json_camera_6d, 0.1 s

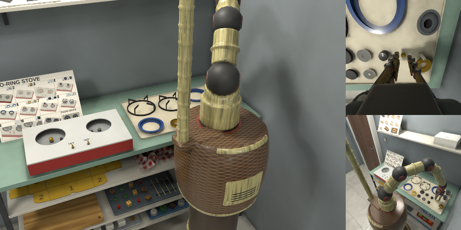R 266 -100 2021, -1 84 54, 91 -22 35, 25. Base. Camera 1079, 1 -84 -55
{"arm": {"position": [0.266, -0.100, 2.021], "rotation": [-0.415, -0.496, 0.763, 0.910, -0.216, 0.354], "gripper": 0.025}, "base": [0.000, 0.000, 0.000]}

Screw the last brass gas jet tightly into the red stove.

{"arm": {"position": [0.266, -0.081, 2.034], "rotation": [-0.414, -0.497, 0.762, 0.910, -0.217, 0.353], "gripper": 0.025}, "base": [0.000, 0.000, 0.000]}
